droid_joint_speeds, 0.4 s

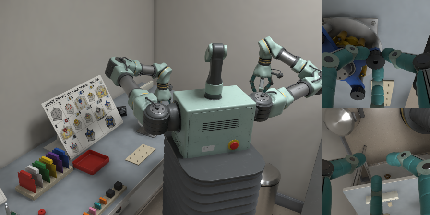R joints 102 77 -71 122 -132 150 77, 333 -397 268, 0 0 -100, -1 100 0, 35, tips 0 -25 146, 22 12 146, -22 13 146. L joints 105 19 -112 96 -103 86 -57, 499 66 114, 0 1 -100, -25 -97 -1, 21, tips 0 18 146, 18 -9 145, -17 -6 146. Torso joints 328. Base. Camera -1058 497 1004, 85 -23 -47, -26 -97 1

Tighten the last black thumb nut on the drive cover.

[0.00, 0.00, 0.00, 0.00, 0.00, 0.00, 0.00, 0.75, 0.000, 0.000, 0.000, 0.000, 0.000, 0.000, 0.000, 0.000, 0.000, 0.02, -0.01, -0.04, 0.00, 0.04, -0.04, -0.69, 0.96, 0.000, 0.000, 0.000, 0.006, 0.005, 0.002, 0.004, -0.002, -0.002, 0.000, 0.000, 0.000, 0.000]
